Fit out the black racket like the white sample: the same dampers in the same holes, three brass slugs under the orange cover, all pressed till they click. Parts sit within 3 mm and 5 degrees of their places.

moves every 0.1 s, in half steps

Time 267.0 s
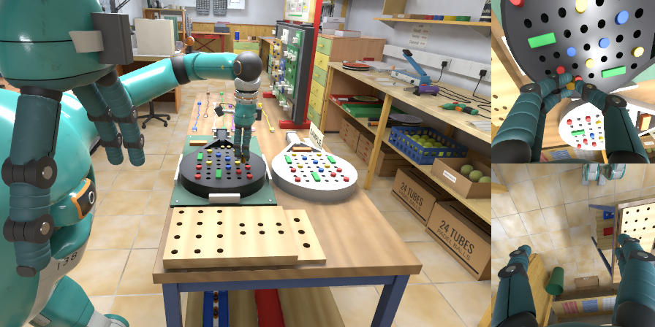C526 R467537308500600500503500600126t500425646i512574647m488574647e411503266 L500591451500600500521500598001t500510645i512490646m488493646e447544503

L466498562500504500500
L466500562
L466500562500504500500
L466500562500506502500
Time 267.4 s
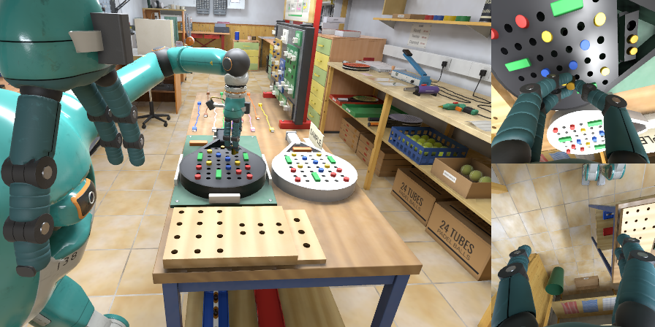C526 R467537309500600500503500600126t500425646i512574647m488574647e411503266 L493591465501600500524500597001t500510645i512490646m488493646e432540509

L466500562
L466500562500504500500
L466500560500504500500
L466504560500504500500
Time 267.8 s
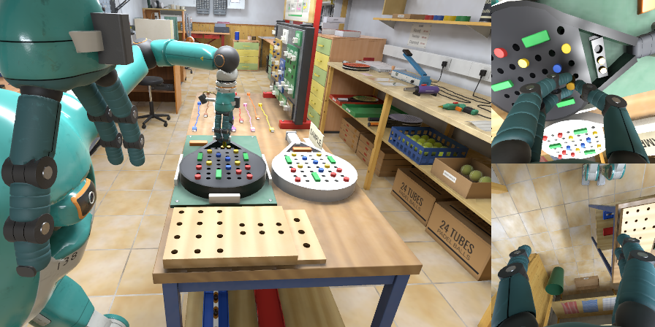C526 R467537309500600500503500600126t500425646i512574647m488574647e411503266 L485591479500600500527500596001t500510645i512491646m488493646e418535511

L470510558
L474516553500502500500e456488499
L478520541e468496499
L485524528502502500500
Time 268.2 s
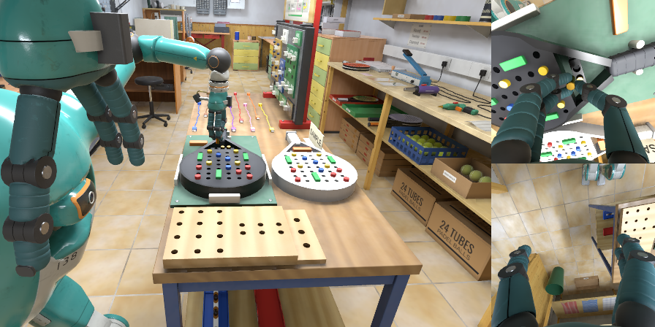C526 R467537309500600500503500600126t500425646i512574647m488574647e411503266 L480594490501600500529500596001t500510645i512491646m488493646e408532511

L492524515
L497518506
hold
L500502500
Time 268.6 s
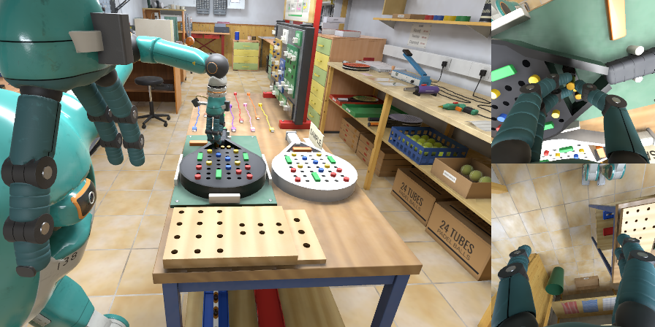C526 R467537309500600500503500600126t500425646i512574647m488574647e411503266 L478598492501600500529499596001t500510645i512491646m488493646e406532511

hold
hold
L500502500
L500504500498500500500
L500506502
